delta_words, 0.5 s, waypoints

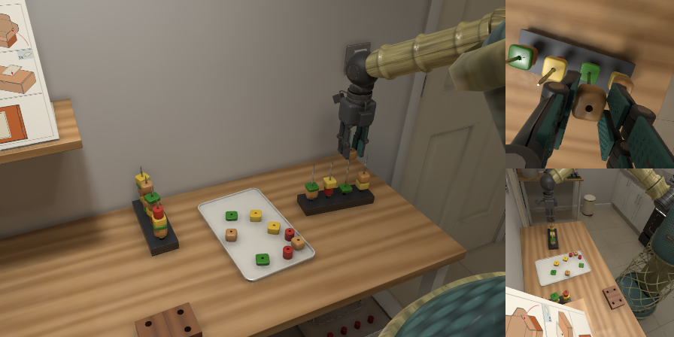R 277 632 1056, 0 100 0, 96 0 29, 30. Base. Camera 814, 0 55 83, 100 -1 0

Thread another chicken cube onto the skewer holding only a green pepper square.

R down 53 tipaway 0 close 1 B500500500
